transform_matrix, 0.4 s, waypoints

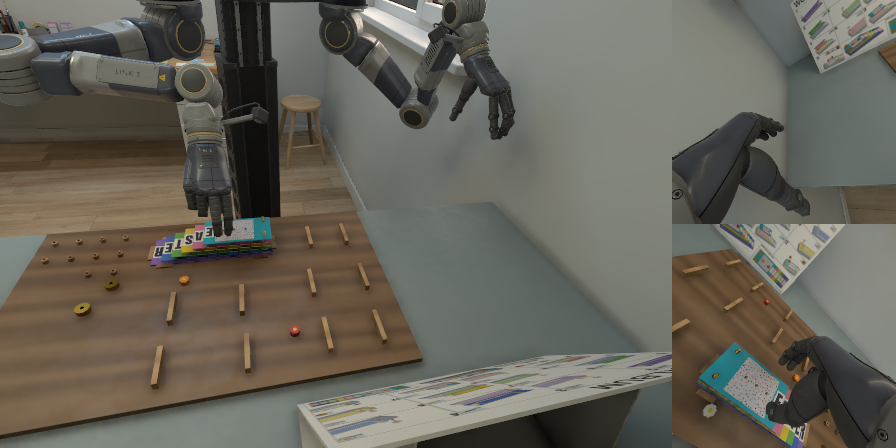R 448 -225 896, 0 -5 -100, 99 -17 1, 56, tips 15 13 124, 24 83 125, 6 83 125, -10 40 66, -21 39 59. L 495 337 1032, 4 1 -100, -99 -10 -4, 96, tips 15 12 123, 21 -106 124, 4 -106 125, -13 -107 122, -28 -104 102. Base. Camera 1000 -305 1311, -67 41 -62, 46 88 8
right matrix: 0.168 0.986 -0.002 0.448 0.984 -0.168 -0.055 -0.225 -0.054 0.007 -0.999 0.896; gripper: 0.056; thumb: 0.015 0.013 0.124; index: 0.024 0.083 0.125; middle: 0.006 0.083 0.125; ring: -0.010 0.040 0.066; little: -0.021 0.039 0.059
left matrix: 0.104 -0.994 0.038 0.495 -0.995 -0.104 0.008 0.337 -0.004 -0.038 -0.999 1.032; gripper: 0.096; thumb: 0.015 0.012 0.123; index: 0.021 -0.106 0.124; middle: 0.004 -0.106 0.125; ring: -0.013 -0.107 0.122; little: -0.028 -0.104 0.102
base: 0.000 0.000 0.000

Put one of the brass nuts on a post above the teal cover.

right matrix: -0.082 0.997 0.001 0.455 0.996 0.082 -0.034 -0.318 -0.034 -0.002 -0.999 0.896; gripper: 0.041; thumb: 0.015 0.020 0.124; index: 0.024 0.074 0.126; middle: 0.006 0.074 0.125
left matrix: 0.104 -0.994 0.038 0.495 -0.995 -0.104 0.009 0.336 -0.005 -0.039 -0.999 1.033
